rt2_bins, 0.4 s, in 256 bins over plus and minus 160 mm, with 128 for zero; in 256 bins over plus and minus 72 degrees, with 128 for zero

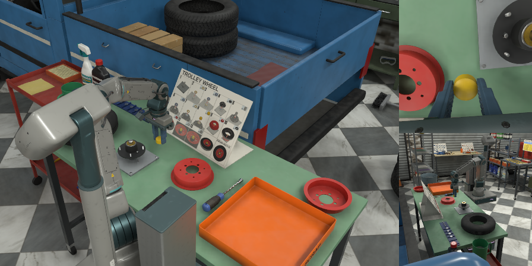R 285 -428 1013, 0 -1 -100, 100 -6 0, 32. Base. Camera -630 501 1939, 50 -65 -57, -79 -62 1

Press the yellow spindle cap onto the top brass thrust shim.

0 198 161 128 128 128 109 209 128 128 128
